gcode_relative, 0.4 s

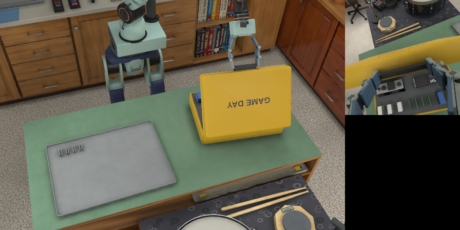R 598 348 1223, 61 -8 -79, -14 -99 0, 100. Base. Camera 1693 -384 2294, -63 24 -74, 33 94 2

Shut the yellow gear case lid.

G91 G1 X-74.3 Y10.6 Z-59.8 A1.2 B8.3 C0.0 S94.0
